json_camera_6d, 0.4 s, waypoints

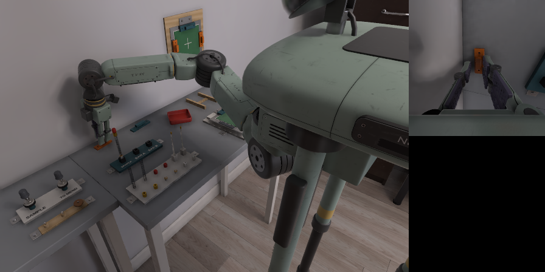R -366 0 930, -14 73 67, 79 49 -36, 24. Base. Camera 567, -3 -82 -58
{"arm": {"position": [-0.366, 0.000, 0.930], "rotation": [0.592, -0.478, 0.649, 0.793, 0.489, -0.363], "gripper": 0.024}, "base": [0.000, 0.000, 0.000]}

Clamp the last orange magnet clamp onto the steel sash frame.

{"arm": {"position": [-0.365, 0.011, 0.938], "rotation": [0.590, -0.482, 0.648, 0.795, 0.489, -0.360], "gripper": 0.024}, "base": [0.000, 0.000, 0.000]}
